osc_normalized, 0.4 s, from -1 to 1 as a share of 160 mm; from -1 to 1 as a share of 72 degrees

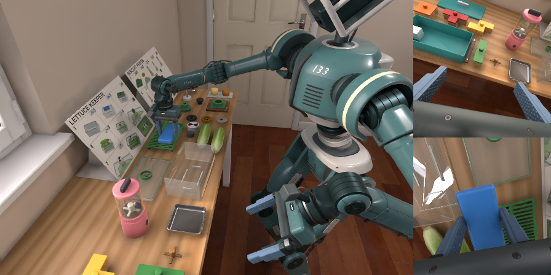R 549 -233 134, -2 0 -100, 89 -46 -2, 55. L 436 377 252, 72 -27 -64, -33 -94 2, 110. Base. Camera 616 717 761, -19 -80 -57, -97 24 -2

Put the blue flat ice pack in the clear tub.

[0.010, 0.365, -0.011, -0.001, -0.002, -0.012, 0.18, 0.000, 0.000, 0.000, 0.000, 0.000, 0.000, -1.00, 0.000, 0.000, 0.000]
